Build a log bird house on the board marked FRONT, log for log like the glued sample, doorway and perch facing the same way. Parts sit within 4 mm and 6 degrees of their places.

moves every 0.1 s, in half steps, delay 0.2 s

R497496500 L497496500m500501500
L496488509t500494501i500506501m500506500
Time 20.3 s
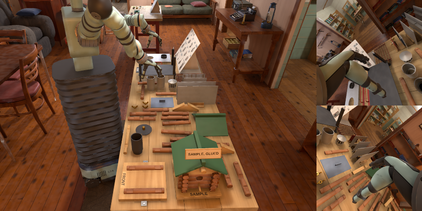C535 R487641522500600500592500539080t513490603i518589604m503590605e442541470 L489633620500600500408500461081t513510603i518411604m503411605e429602674

L494476525500504500500t500489501i500511501m500512500
L490460545500506500500t500489501i500512501m500512500
L489442563500508500500t500488500i500511500m500512500
L487430577500510500500t500489500i500511500m500512500
L486424586500510500500t500488500i500511500m500512500
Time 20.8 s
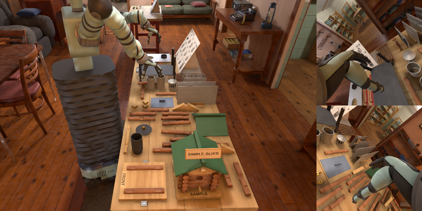C535 R487641522500600500592500539080t513490603i518589604m503590605e442541470 L488626626500600500407500464065t513500605i518422606m503422605e426600678

L486422586500510500500t500488500i500511500m500511500
L486422586500510500500t500490499i500505499m500502499e457472543
L486422586500510500500t500500499i500502500m500502500e459476537
L486422586500510500500t500498500i500502500m500502500
L486422586500510500500t501491499i500509499m500505500
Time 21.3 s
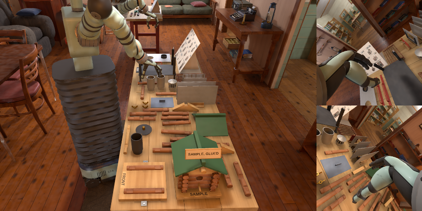C535 R487641522500600500592500539080t513490603i518589604m503590605e442541470 L485606649500600500403500474036t513484604i518437605m504435605e415591692

L486422586500510500500t500499500i500502500m500502500
L488428580502510501500t500492499i500505499m500503499
L489436571503508500500t499504500i500496500m500499500
L491450555501506498500i500497500e492486504
L493464537500504500500t500504501
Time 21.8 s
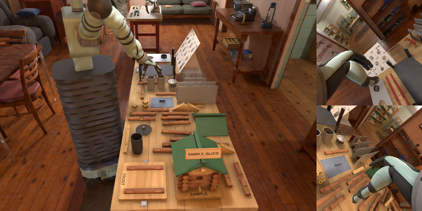C535 R487641522500600500592500539080t513490603i518589604m503590605e442541470 L482586672500600500401500484027t513480604i518441605m504439605e405582700

L495478521500502500500
hold
hold
L497496500
hold
hold
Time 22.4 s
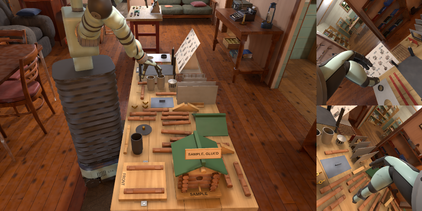C535 R487641522500600500592500539080t513490603i518589604m503590605e442541470 L481580679500600500401500486033t513483605i518438605m504438605e403579700

R503496500500500497500
R517492497495500494500e501512491
R533486494491500491500e503522482
R547480492487500488500e503532475
R555476488484500488500e504544471
R556474486481498492500e505554469
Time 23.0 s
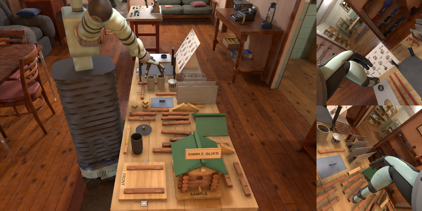C535 R493639521504600495592498539080t513490603i518589604m503590605e442543468 L481579679500600500401500486033t513483605i518438605m504438605e403579700

R549472486478494499500e508564469
R537470490479488509500e509572467
R522470496485478521500e511580471
R507468507492466529500e513582478
R492464519502452531500e513588482
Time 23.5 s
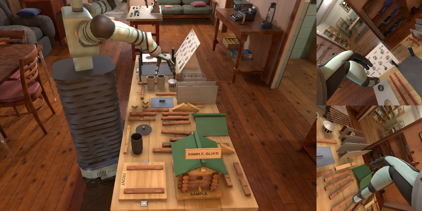C535 R506632517504597478589506545080t513490603i518589604m503590605e444558460 L481579679500600500401500486033t513483605i518438605m504438605e403579700

R480456528514438529500e514588490
R472450532523428523500e514580498
R471446533530424514500e518572506
R475442529535426506500e517564510
R477446523537434500500e515556510
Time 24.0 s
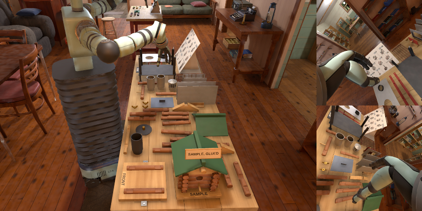C535 R503621524491599486549517586080t513490603i518589604m503590605e447580457 L481579679500600500401500486033t513483605i518438605m504438605e403579700

R480454518533446494500
R485466511527460493500
R490476507518476496500
R493488503507490497500
hold
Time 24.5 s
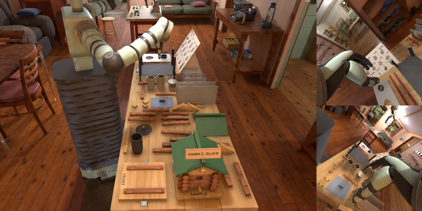C535 R499609530496599512499488599080t513490603i518589604m503590605e450594459 L481579679500600500401500486033t513483605i518438605m504438605e403579700

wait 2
L497498500
R497498500
hold
R494496501
hold
R494496501
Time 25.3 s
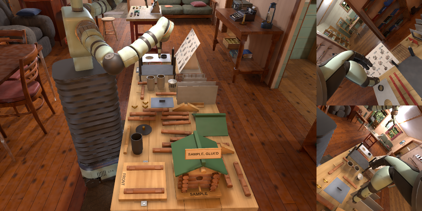C535 R498609530496599514497486599080t513490603i518589604m503590605e450595459 L481580679500600500401500486033t513483605i518438605m504438605e403579700

hold
hold
R497498500 L497500500
R497506500e501502498 L497508500e495498504
R497518500e501508498 L499518502e490500507
R499530502e501520498 L499530502e491510509
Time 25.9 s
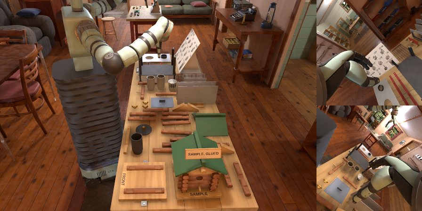C535 R498609530496599513497486599080t513490603i518589604m503590605e450595459 L481580679500600500401500486033t513483605i518438605m504438605e403579700

R499536502502500501500e501528498 L499538502e490518510
R498548499e501540498 L497548500e493528510
R500548500500500500500e501542498 L497548500499500502500e496532509
R497544500e503540500 L497544500e499532509
R496542502e503542500 L497544500e499536509
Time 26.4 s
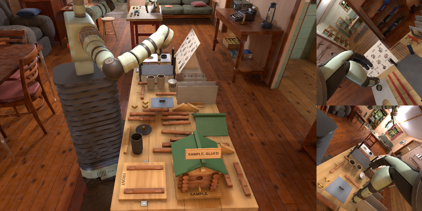C535 R498621530496599514497486599080t513490603i518589604m503590605e450604458 L482592679500600500401500486033t513483605i518438605m504438605e400585704

R497540500499500502500e504544501 L497542500e501536508
R497538500e504544501 L497540500e501536508
R497540500e504544501 L499540502e501536508
R497540500e504546501 L499540502e503536507
R497536500e504542501 L497536500e503534507
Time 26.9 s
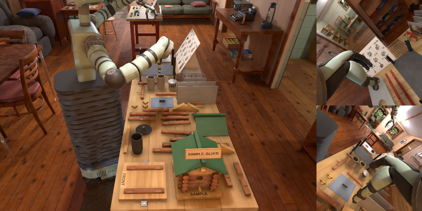C535 R498632530495599513497486599080t513490603i518589604m503590605e450613458 L482603679499600499401499486033t513483605i518438605m504438605e399593706

R497536500e503540500 L496534499e503532507
R496536499e504544501 L496538499e504536508
R497538500e506550502 L497538500e504538508
R497538500e506550502 L497538500e504538508
R497538500e504550501 L497536500e504538508
